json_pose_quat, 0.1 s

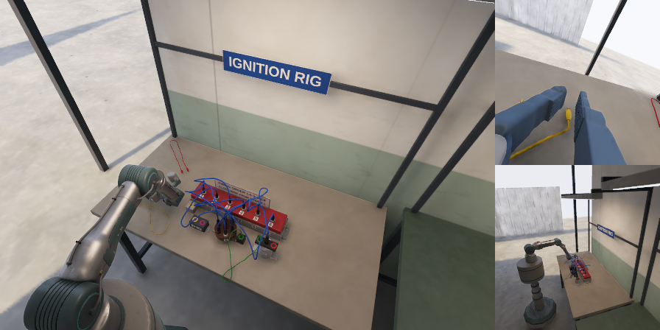R 748 153 52, 49 80 -34, 86 -50 8, 20. Base. Camera -141 -449 1179, 70 5 -71, 9 -100 2
{"arm": {"position": [0.748, 0.153, 0.052], "rotation": [0.259, -0.697, -0.429, -0.512], "gripper": 0.020}, "base": [0.000, 0.000, 0.000]}

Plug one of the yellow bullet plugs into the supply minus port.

{"arm": {"position": [0.749, 0.154, 0.051]}}
